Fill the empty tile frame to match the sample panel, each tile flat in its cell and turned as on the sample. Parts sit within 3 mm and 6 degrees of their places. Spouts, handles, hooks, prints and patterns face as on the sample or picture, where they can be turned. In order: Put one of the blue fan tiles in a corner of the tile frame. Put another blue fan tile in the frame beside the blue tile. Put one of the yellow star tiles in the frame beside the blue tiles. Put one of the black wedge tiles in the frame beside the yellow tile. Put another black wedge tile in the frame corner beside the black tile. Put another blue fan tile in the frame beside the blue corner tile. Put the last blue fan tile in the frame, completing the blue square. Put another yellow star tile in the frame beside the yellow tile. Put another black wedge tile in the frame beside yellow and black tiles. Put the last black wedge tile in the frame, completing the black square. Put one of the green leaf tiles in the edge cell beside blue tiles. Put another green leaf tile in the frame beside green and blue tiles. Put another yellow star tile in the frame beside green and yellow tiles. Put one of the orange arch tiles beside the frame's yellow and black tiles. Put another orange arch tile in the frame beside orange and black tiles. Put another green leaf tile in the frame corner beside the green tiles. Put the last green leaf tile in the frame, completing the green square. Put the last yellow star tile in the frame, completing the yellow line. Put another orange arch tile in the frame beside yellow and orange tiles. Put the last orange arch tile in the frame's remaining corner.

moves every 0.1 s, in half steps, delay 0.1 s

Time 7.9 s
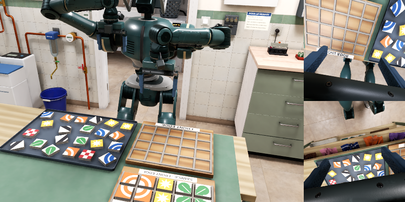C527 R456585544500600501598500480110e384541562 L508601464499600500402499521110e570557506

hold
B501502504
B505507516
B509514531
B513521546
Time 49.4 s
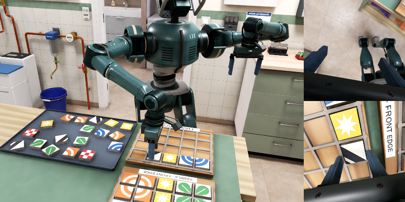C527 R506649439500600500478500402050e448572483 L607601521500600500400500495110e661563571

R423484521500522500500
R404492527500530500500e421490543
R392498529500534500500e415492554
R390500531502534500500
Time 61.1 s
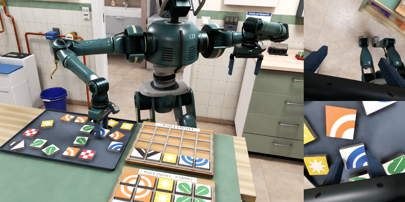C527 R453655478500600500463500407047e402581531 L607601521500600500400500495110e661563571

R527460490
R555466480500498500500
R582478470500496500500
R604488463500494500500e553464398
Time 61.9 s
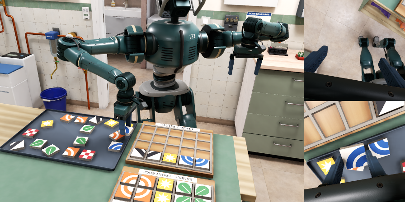C527 R485647467499600501468500405047e424572498 L607601521500600500400500495110e661563571

R622500460498494498500e601490425
R624498460500492498500e612490432
R624498460500492498500
R622500460
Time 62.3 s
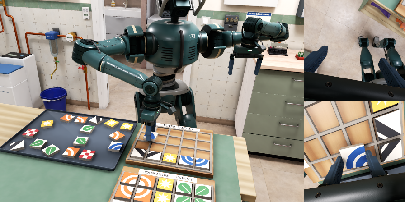C527 R508647460500600501472500404047e441570486 L607601521500600500400500495110e661563571

R620500460498494500500
R618500460498494500500
R620500460500494498500
R610502465500494498500
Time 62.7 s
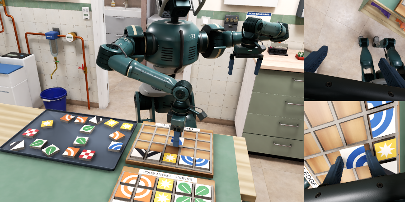C527 R537647450499600501476500403047e473574478 L607601521500600500400500495110e661563571

R592502470498494500500
R565502478498496500500
R537500485
R513500491
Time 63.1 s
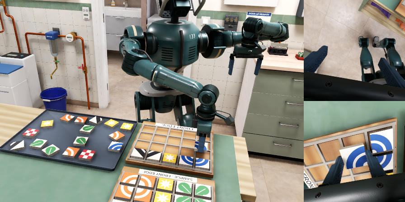C527 R554647445500600501480500402047e488577478 L607601521500600500400500495110e661563571

hold
hold
hold
R498510498500498500500
R496522496
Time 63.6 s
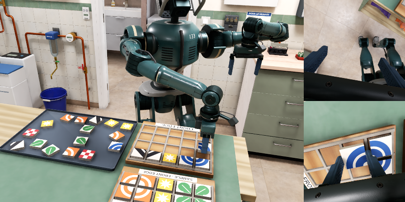C527 R555648444500600500480500402047e490577479 L607601521500600500400500495110e661563571

R496528498
R498526500
R500520500
R500512500
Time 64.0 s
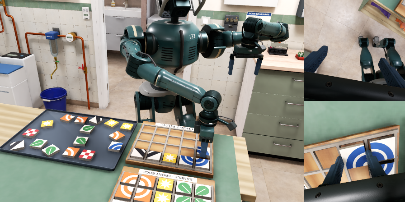C527 R555653444500600500481500402047e491580479 L607601521500600500400500495110e661563571

R500506500
hold
hold
R500502500500500500510
